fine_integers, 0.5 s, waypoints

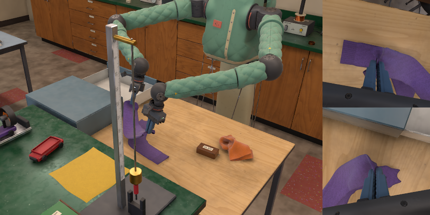R 820 -136 140, 23 -10 -97, -84 -52 -15, 3. L 965 114 141, 18 -17 -97, -8 -98 16, 4. Base. Camera 1967 1014 1065, -66 -55 -51, -64 76 2
81976,-13638,14038,-26824,15282,-3904,320,96491,11389,14135,29616,-934,2737,441,0,0,0

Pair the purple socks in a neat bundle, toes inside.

83453,-12011,10115,-26608,15764,-3103,551,100751,12493,10818,29802,-1560,2470,566,1,-1,0
